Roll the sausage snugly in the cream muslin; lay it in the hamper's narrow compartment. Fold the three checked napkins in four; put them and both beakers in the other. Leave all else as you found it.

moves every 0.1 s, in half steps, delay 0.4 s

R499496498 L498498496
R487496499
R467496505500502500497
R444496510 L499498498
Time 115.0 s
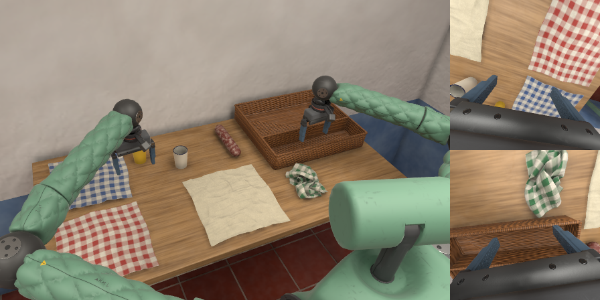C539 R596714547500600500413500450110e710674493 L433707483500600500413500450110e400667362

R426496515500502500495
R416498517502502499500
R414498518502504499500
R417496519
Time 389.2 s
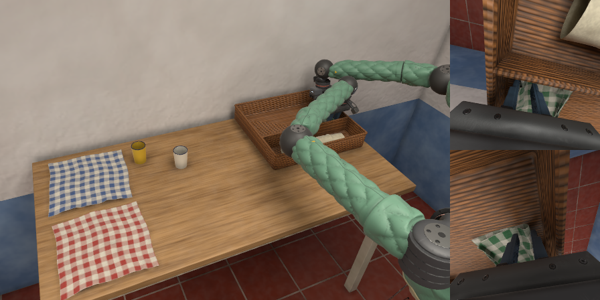C539 R625743638507598483592500540025e724660576 L635743617493598516408500460024e571686501

R512468502 L512468502
R506452498 L504454498
R493430494 L491430495
R483414490 L483412490e497462499
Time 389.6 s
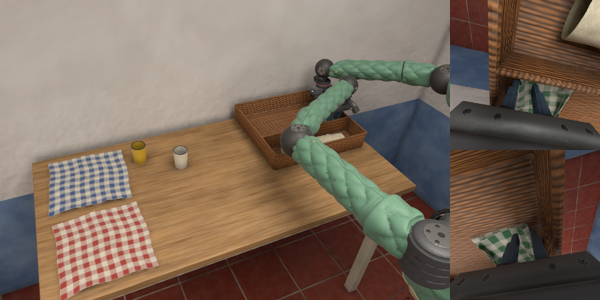C539 R627742639507598483592500540025e725659576 L637742618493598516408500460027e572686502

R472408485e456472488 L474408485
R472418484e452478489 L472418485
R480448489 L483450490
hold
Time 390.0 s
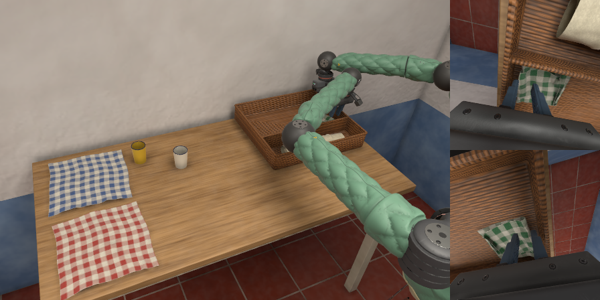C539 R626729639507598484592500540025e726653575 L635729617493598516409500460027e571679501

L502500499
hold
hold
hold
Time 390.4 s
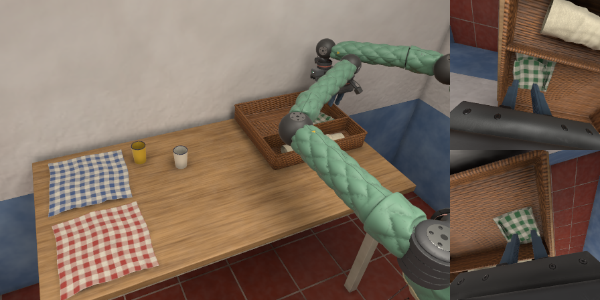C539 R622718637507598484592500540025e723648574 L632718616493598516408500460027e568673500

R500492494 L498494494
R500494494 L500494494
hold
R498496496 L498496496
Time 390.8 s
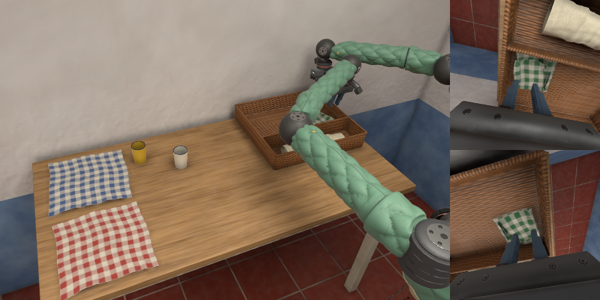C539 R622718637507598484592500540025e723648574 L632718616493598516408500460027e568673500

hold
hold
R499488492501494502503 L488488481500506500500
R498478486501488502504 L475480465498514501500
R497470477503482503500 L462474449496520502500
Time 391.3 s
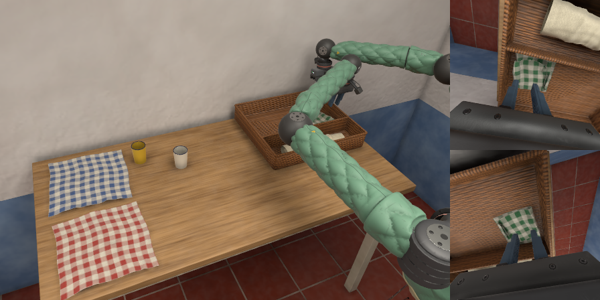C539 R621718637507598483592500540025e723648574 L631718615493598516408500460027e568673499

R497466471504476505500 L454472437496524502503
R499468466502474506500 L451472429497526503500
R501472461502474506500 L453476428495528504504
R503480455502472506500 L454484426494530502500e444502454
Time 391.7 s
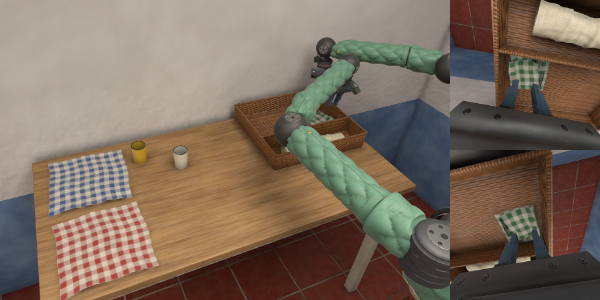C539 R621714634507599485588501548029e725645573 L627715609493599515405498468027e561672495

R504490453502472504503 L455490423494530500500e446504453
R507494443502468504500 L455494417494530502500e444510447
R509498433502466504500 L458498413494532502500e445516445
R515494425500466504500 L461498410494534500500e446516442
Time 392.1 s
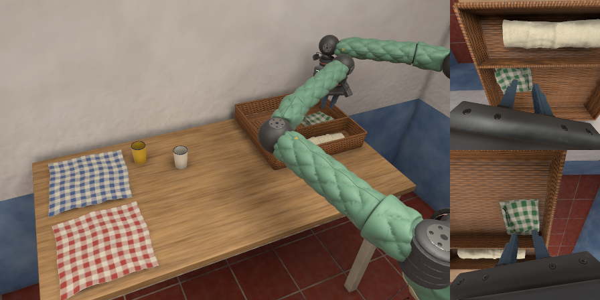C539 R621709627505599489577503564029e731642573 L617711595494599514401496488031e547671485

R516496418500468504500 L463500409494532500503e450512443
R522500411502468504500 L463504405494532500500
R523500408502466504500e530498499 L465500404494534500500
R524500406502466504500 L466502406494534500500
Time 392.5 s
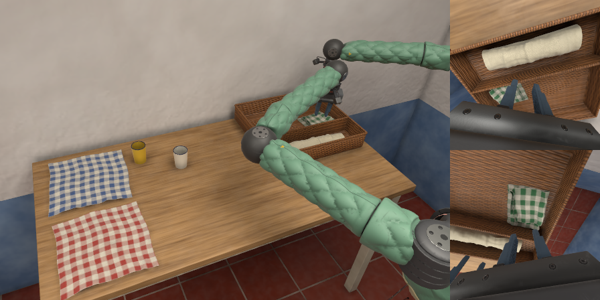C539 R623709613505599491559504581032e739640573 L607710577496599512401494513031e533671471

R524500406500466504503 L468504405494532502500
R524500406499466503500 L470504411494532502500
R524500410501468502500 L471504414494532500500
R523502415502468504500e515506500 L474506420494532500500e469508439
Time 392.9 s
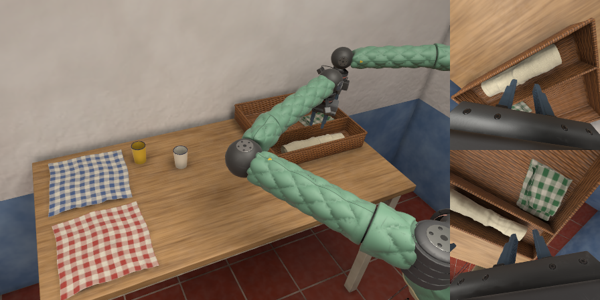C539 R628709594504600494536504593032e750638572 L599711557498600509407495537034e521673455

R524508417501470502500e513506501 L474508422496530500500
R522512417501470502500e512508502 L478512425496530500500
R521518420501472502500e505512502 L479516427496528500500
R525524423501472502500e503514503 L480522430496528500500
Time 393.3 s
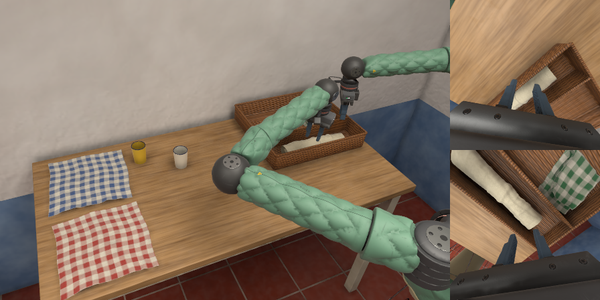C539 R633710575502600496512504599035e757639571 L593713538498600506419495558034e513674440

R526532420501470502500 L480526430496528500500
R524534421501472502500 L482528434497528499500
R525536423501472502500 L485530437497528499500
R524538427503474501500 L487530443496528502500
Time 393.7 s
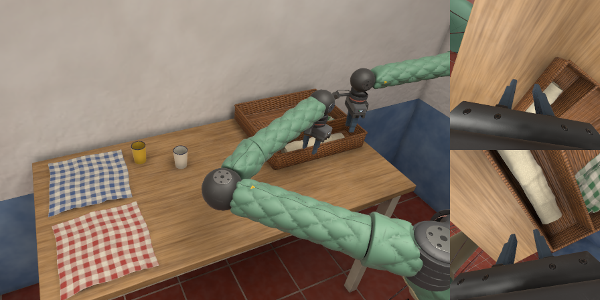C539 R637714557502600498490503599035e761639571 L588717523499600503434497575034e507677426

R522536437503476501500e490516506 L490528450496524502500
R517526452500482500500e489510505 L493520462497518499500
R513518464500488500500 L496514474499512498500
R507508480500494500500 L498508486500506500500
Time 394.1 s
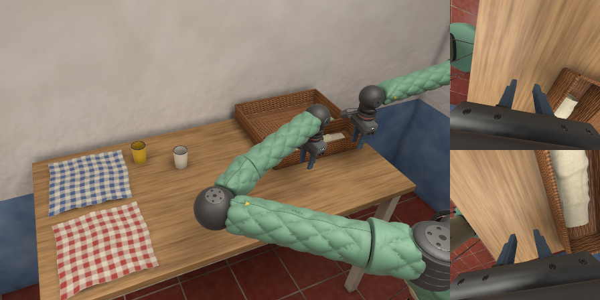C539 R642723541501600500469501595035e762643572 L584724509500600501451499587034e503681413

hold
R502498499
hold
hold
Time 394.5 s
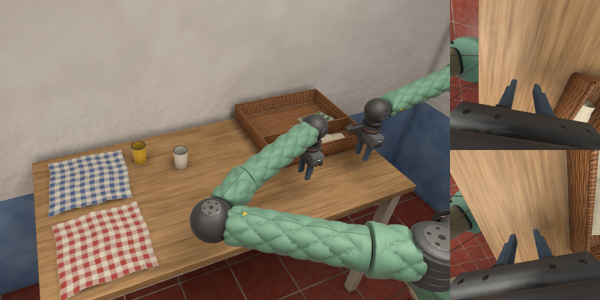C539 R644727533501600500460500592035e761644572 L582728503501600501460500591034e502683407

hold
R504498500 L504496500
R506500504 L506498504
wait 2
R502498499
hold
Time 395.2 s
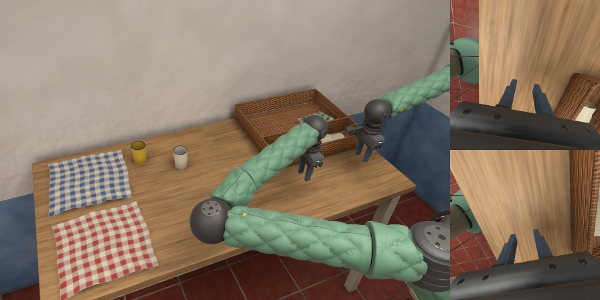C539 R645728533501600500460500592035e761644572 L583728503501600500459500591034e502683408

hold
B500501500
B500505500
L502498499 B500509500
B499513499
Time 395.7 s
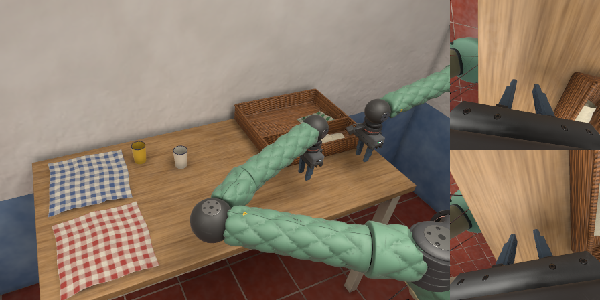C539 R645728534501600500460500592035e761644572 L583728504501600500459500591034e502683408

B499518500
B499523500
B499527500
B499531499
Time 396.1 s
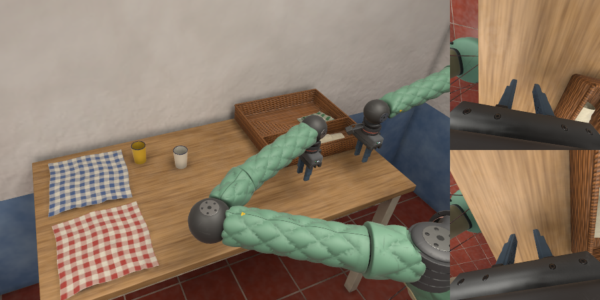C539 R642728532500600500460500592035e758644570 L580728502500600500459500591034e499683406

B499534500
B499539500
B499543500
B498545499
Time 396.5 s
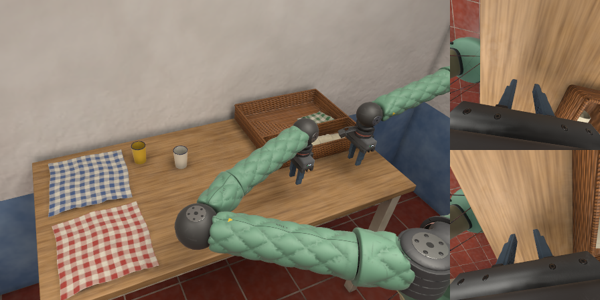C539 R633728526501600500460500592035e749644564 L571728496500600500460500591034e490683400

B498549500
B498553500
B498555500
B498557499
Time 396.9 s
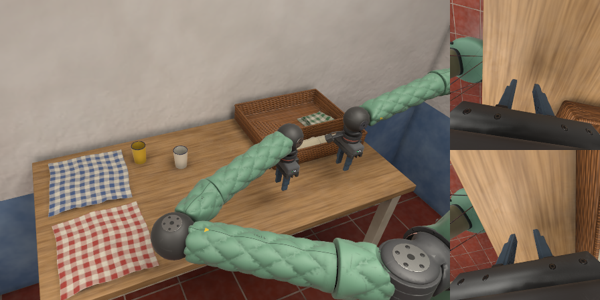C539 R618728517501600500460500592035e734644555 L556728487500600500460500592034e475683391

B498561499
B498563500
B498563500
B498564500
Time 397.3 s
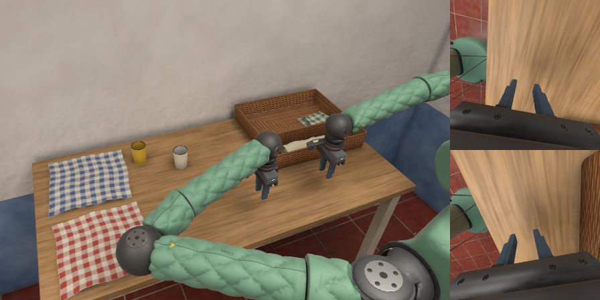C539 R598728505501600500460500592035e714644542 L536728475500600500460500592034e455683379

B497566499
B497569499
B498568499
B498569500
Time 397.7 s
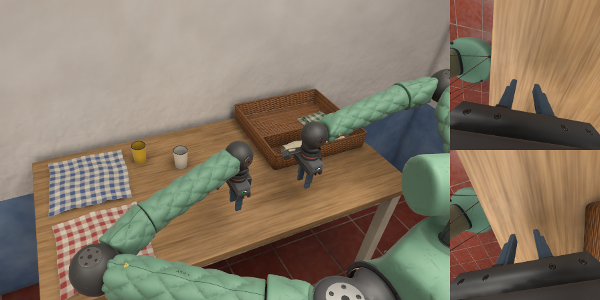C539 R575728490501600500461500592035e691644528 L513728461501600500460500592034e432683365

B498567500
B497567500
B497568499
B498568499
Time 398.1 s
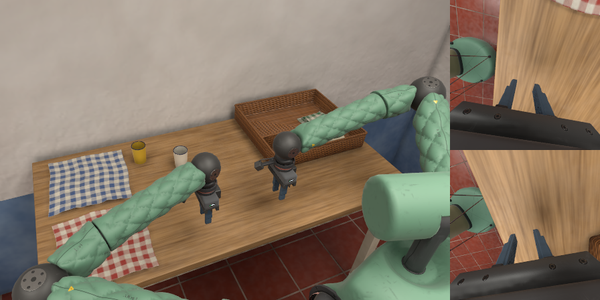C539 R550728475501600500461500592035e667644512 L488728445501600500460500592034e406683350

B498566500
B498565500
B498563500
B498562499
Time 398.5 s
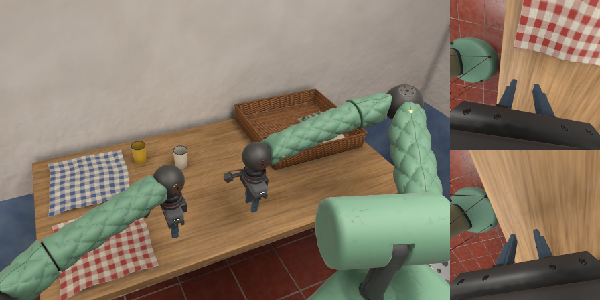C539 R526728460501600500461500592035e643644497 L464728430500600500460500592034e382683335

B498559499
B498555500
B498554500
B498551499
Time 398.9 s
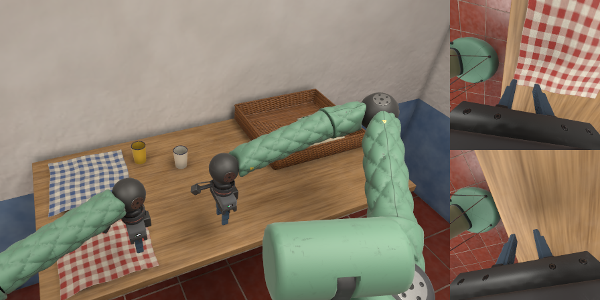C539 R502728446501600500461500592035e619644482 L440728416501600500460500592034e358683321

B498548499
B498544500
B499540500
B499537500
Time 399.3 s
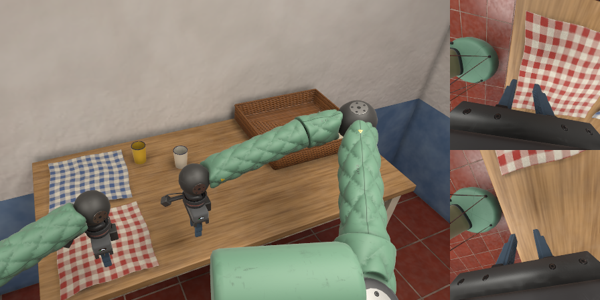C539 R483728434501600500461500592035e600644470 L421728404501600500461500592034e339683310

B499532500
B499529500
B499525499
B499520500
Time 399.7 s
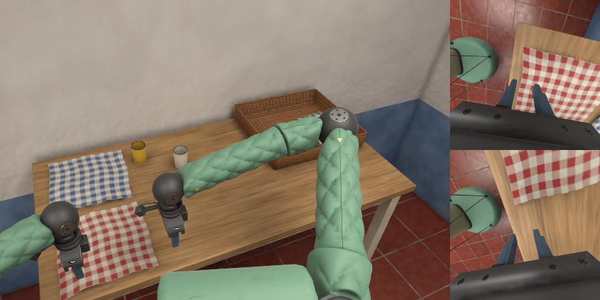C539 R468728424501600500461500592035e585644461 L405728395501600501461500592034e324683301

B499516500
B499511500
B500507500
hold
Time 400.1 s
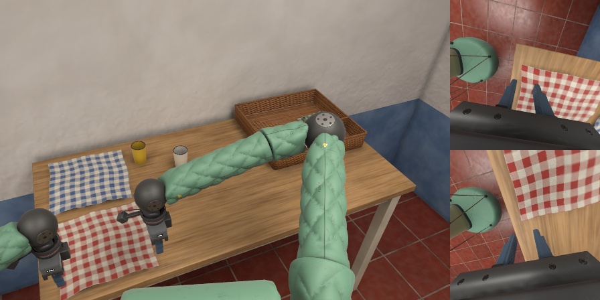C539 R459728419501600500461500592035e576644455 L396728390501600500461500592034e314683295

hold
hold
hold
hold
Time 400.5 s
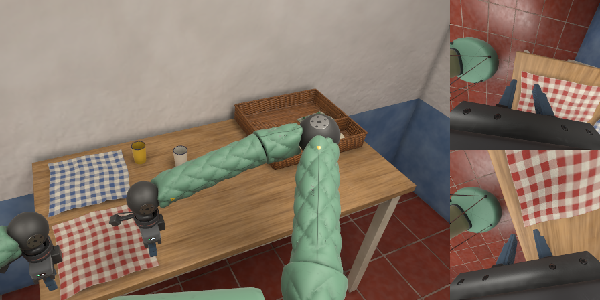C539 R456728417501600500461500592035e573644454 L393728388501600500461500592034e311683293

R503520501 L504520500500498500500
R504544505 L508544503
R503562507 L509562507500496500500
R503564507500502500500e489536511 L509564507500494500500
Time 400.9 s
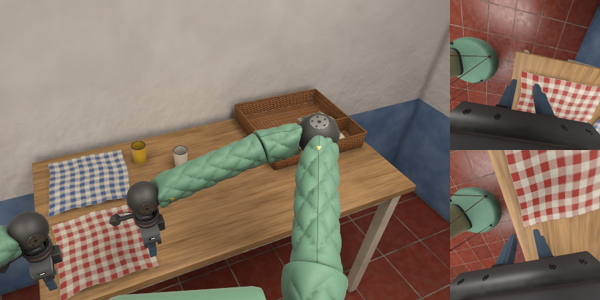C539 R456728417501600500461500592035e572644454 L393728388500600500461500592034e311683293

R503560503e484532509 L508558503
R502544499e486528508 L506544500500498500500
R501532497e488526507 L504532498
R502524499e492520506 L501524497
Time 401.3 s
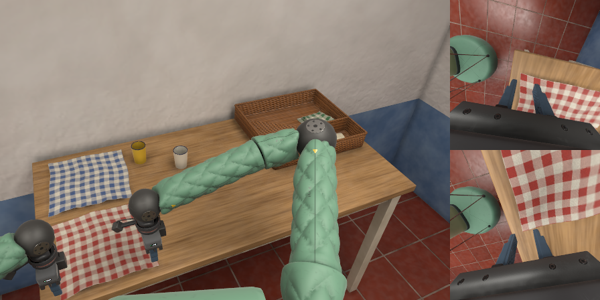C539 R456740419501600500462500592035e571651455 L395740389501600500458500591034e312689294

R502514499 L499514498
R502506499 L502504499
hold
L502498499
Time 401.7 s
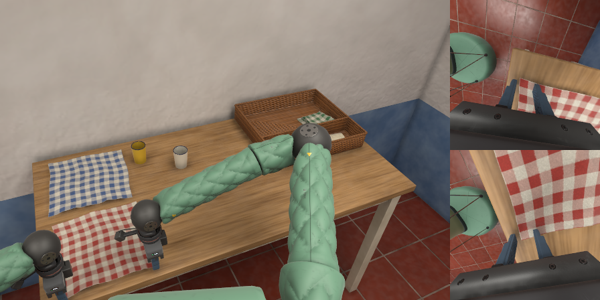C539 R456748419501600500462500593035e570655457 L395748389501600500457500590034e312693294

hold
hold
hold
hold
R501498497
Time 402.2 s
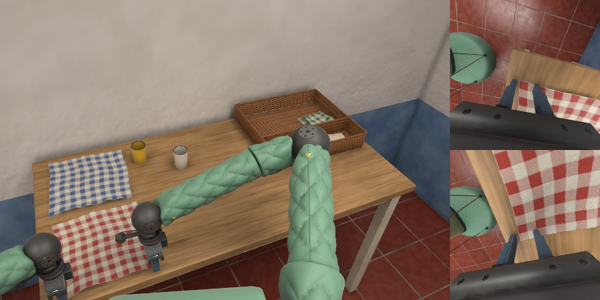C539 R456749419501600500462500593035e569655457 L395749389501600500457500590034e312693294

L501498497
R501500497
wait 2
L502500499
R502500499500500500494 L502500499500500500495
L500500500
R500500500500500500494 L500500500500500500493
L501500502
R501500502500500500494 L501500502500500500493
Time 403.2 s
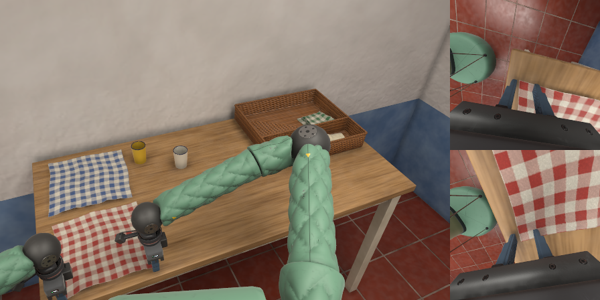C539 R456749419501600500462500593029e569655457 L395749389501600500457500590030e312693294

hold
R501500502500500500494 L500500500500498500494
hold
R501500502500500500497 L501500502501500502497
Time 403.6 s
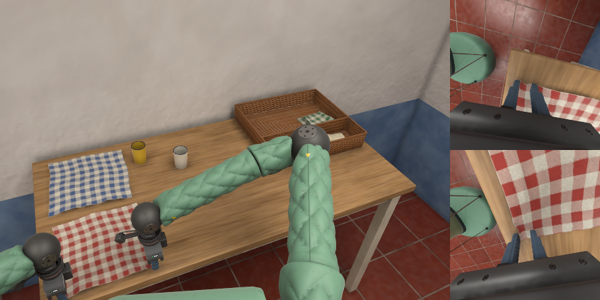C539 R456749419501600501462500593017e569655457 L395749390501600501457500590016e312693294

hold
R501502502500500500495 L501500502498500501495
hold
R502500504 L498500501500500500500
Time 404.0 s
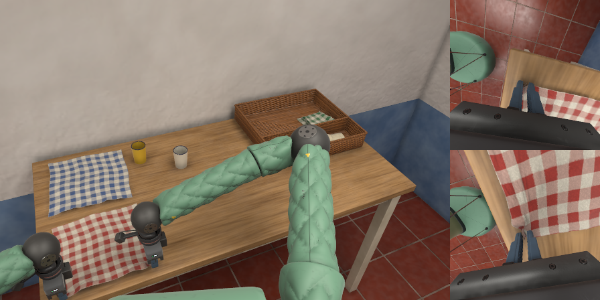C539 R456749419501600500462500593006e569655457 L395749390501600501456500590005e312693294

hold
L500500500
hold
hold
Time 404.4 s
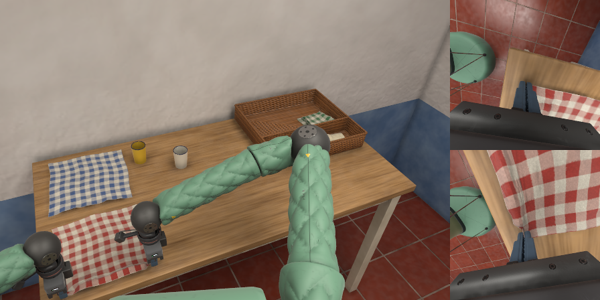C539 R455749420501600500462500592002e569656457 L395749390501600500457500590002e313693295

hold
R501490502500500500500 L500490500
R500478504497498499500 L499478503498500501500
R497466510 L497464508497502499500
R496458512497498499500 L495456513496502500500
R495456515495498498500e497484497 L492454516495500498500e503478523
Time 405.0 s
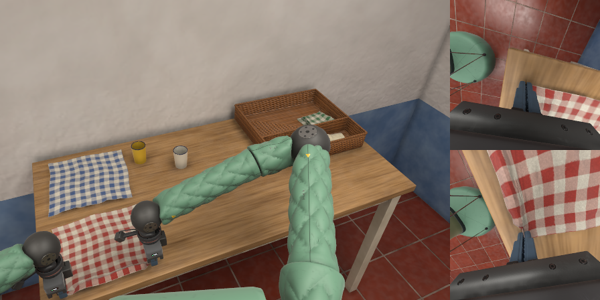C539 R455749420501600500462500592002e569655457 L394749391501600501457500590002e313693295

R492456518495498498500 L491456519495500498500
R490456523494498496500 L489456522495500498500
R489458526494498496500 L487458527492500497500
R487460531492500497500 L485460532492500497500
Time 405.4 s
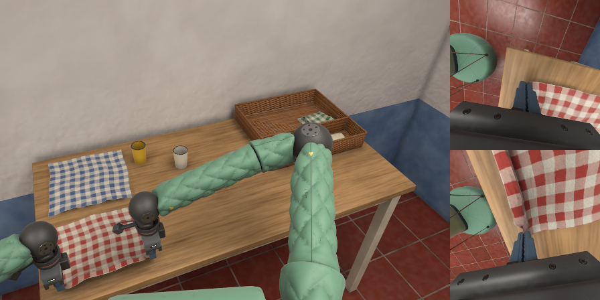C539 R454741423502600497460503592002e570652456 L393741394502600498457503590002e313689297

R486466534492500497500 L483466533492500497500
R486470534492500497500 L483470533492500497500
R486474534491500495500 L483474533490500497500
R485478537491500495500e476500504 L482478535490500497500
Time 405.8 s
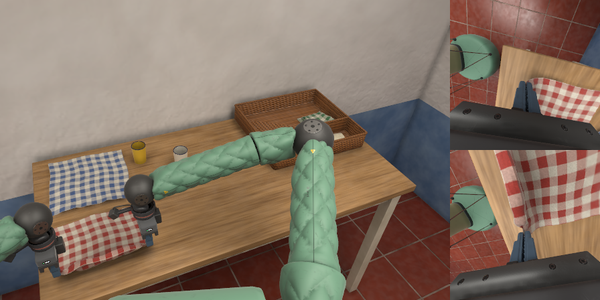C539 R451733429504600492460509591002e570649455 L390732400505600493457509590002e314686302

R484480539491500495500 L481480538490500496500
R484484539491500495500 L479484539491500495500
R483490537491500495500 L479488539492500497500e515496541
R484494539491500495500 L481494538490500497500
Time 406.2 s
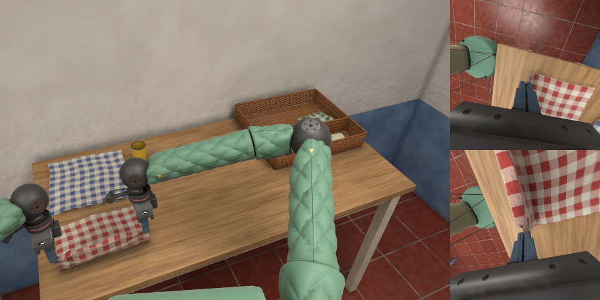C539 R448727437507599485460516590002e567649456 L386727407508599486458516589002e316684309

R484500539490500496500 L481500538490500496500
R484506539490500496500 L481506538490500496500
R484508539491500495500e470520506 L479508539490500497500e519490546
R485510537491500495500e455518506 L481510538490500497500e521474545
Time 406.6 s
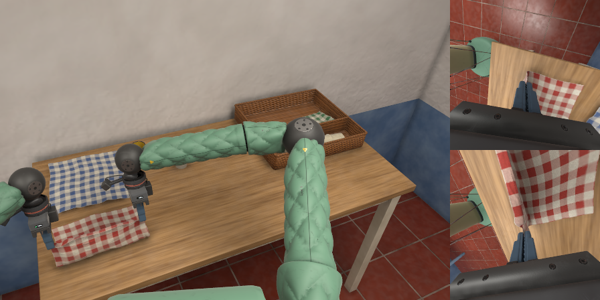C539 R443725445511597478461524589002e563650456 L382725416511597479459524588002e318682316

R484512535491500495500 L482508535492500497500e521482545
R486514534491500495500 L482512531492500497500
R488516533494500496500 L482516531492500497500
R488518529494500496500 L484518530492500497500e523498545
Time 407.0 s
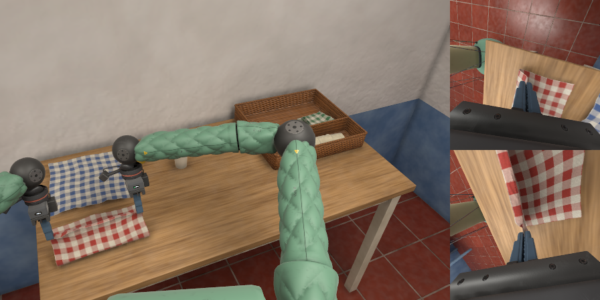C539 R439727454513595471462532587002e557653457 L378727425515595471460532586002e322680324

R489520526494500496500 L485518526495500498500e521484541
R492522523494500496500 L488518522495500498500e520494537
R493522520494498496500 L491522519495500498500e520508539
R494530518 L489528515496502500500
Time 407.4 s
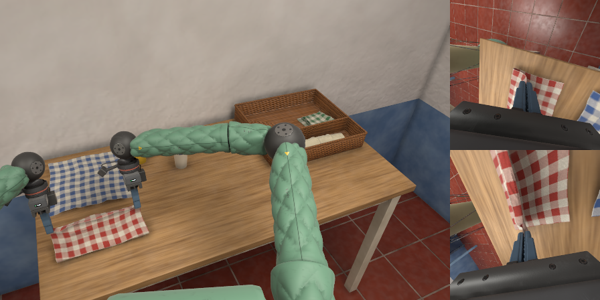C539 R436731461516592465463539585002e551657458 L374731433518592465461539583002e325679330

R494530518497500499500 L491530515496502500500
R496528512497500499500 L493530509
R499528507498500496500 L494528507498500501500
R500524504 L497522503498500501500
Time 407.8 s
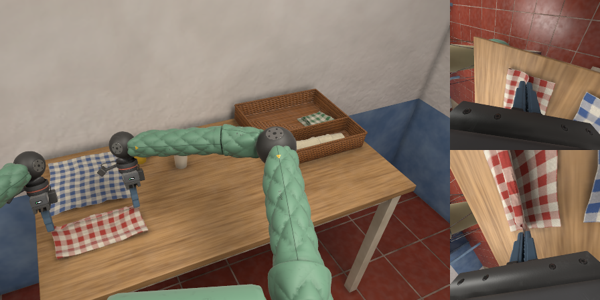C539 R434736466518590461463543582002e545661459 L372736438520590462462543582002e328678335

R502516504499500498500 L498516501
R503508501 L499508498
R504502498
hold
